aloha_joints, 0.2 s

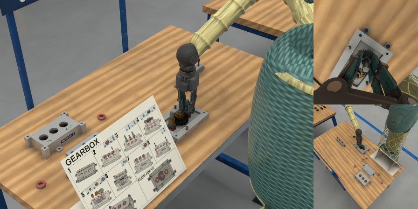R joints 110 57 42 124 82 59 -34, 573 -292 73, 0 0 -100, -99 -15 0, 25. Torso joints 811. Base. Camera -146 1079 1242, 43 -68 -60, -85 -52 -2
[1.926, 0.990, 0.735, 2.160, 1.428, 1.025, -0.592, 0.23, 0.811, 0.000, 0.000, 0.000]

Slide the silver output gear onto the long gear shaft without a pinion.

[1.925, 0.991, 0.735, 2.161, 1.427, 1.024, -0.591, 0.36, 0.811, 0.000, 0.000, 0.000]
